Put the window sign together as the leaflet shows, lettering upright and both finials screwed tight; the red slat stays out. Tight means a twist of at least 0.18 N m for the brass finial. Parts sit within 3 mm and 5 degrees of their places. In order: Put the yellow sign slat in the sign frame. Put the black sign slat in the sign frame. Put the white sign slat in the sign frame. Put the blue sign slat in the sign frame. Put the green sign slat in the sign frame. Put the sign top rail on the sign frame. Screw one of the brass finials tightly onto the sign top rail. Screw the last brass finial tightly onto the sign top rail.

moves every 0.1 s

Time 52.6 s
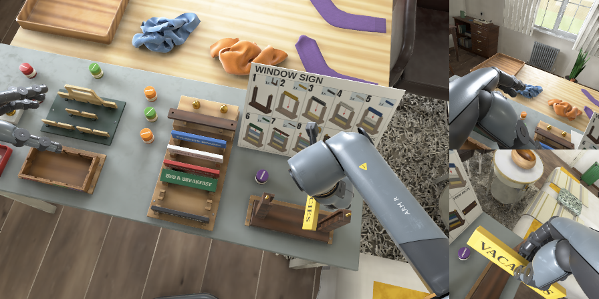C570 R554684296480597512596522483007t517536624i525559625m506560624r486542557e575608218 L424632315568567530542498409096t517513622i529394623m506393625r482393621e342648231

R499499498501482496500
R499499498501482496500
R498500498501482495500t502515495m500491496
R498500498501482495500
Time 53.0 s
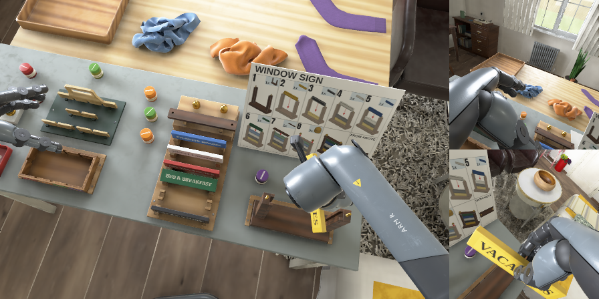C570 R553684295484598508598516510007t517536624i525559625m506559624r486542557e576607213 L424632315568567530542498409096t517513622i529394623m506393625r482393621e342648231

R498500498501481496500
R499499497501482496500
R499500497501482496500
R498500498501482496500
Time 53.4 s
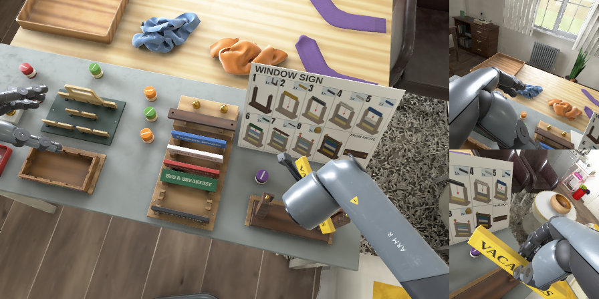C570 R553684294488599506592509537007t517536624i525559625m506559624r486542557e577606208 L424632315568567530542498409096t517513622i529394623m506393625r482393621e342648231

R498500498502482496500
R498499498502482496500
R499499497501482495500
R499500497501482495500
